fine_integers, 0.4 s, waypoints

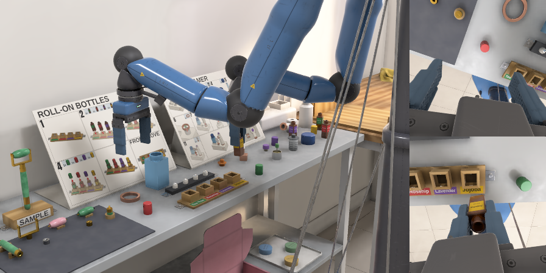R 387 -26 140, 0 -1 -100, -5 -100 1, 23. L 522 310 207, 0 0 -100, 0 -100 0, 94. Base. Camera -370 1409 681, 50 -81 -31, -86 -52 -1
38673,-2592,14044,31349,-784,32,2274,52212,31005,20660,31394,2,-2,9400,0,0,0

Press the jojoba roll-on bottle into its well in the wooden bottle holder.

38679,-2674,14048,31367,-784,32,0,52232,30916,20677,31416,1,-4,9400,-272,747,794
